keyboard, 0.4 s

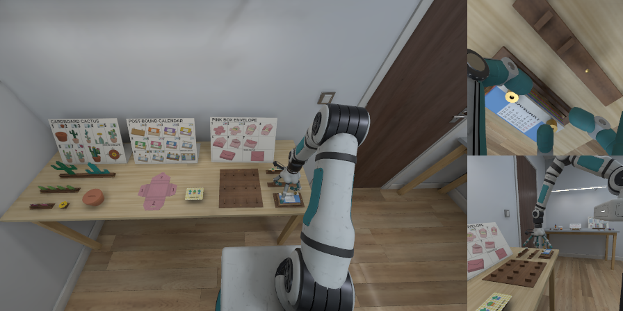R 298 871 534, 0 100 0, 100 0 -10, 49, tips 0 -32 133, 112 -37 130, 19 26 133, -19 27 133, -113 -36 129. Base. Camera 936, 0 75 66, 100 0 0

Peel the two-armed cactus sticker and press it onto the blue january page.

> d15 w30 q45
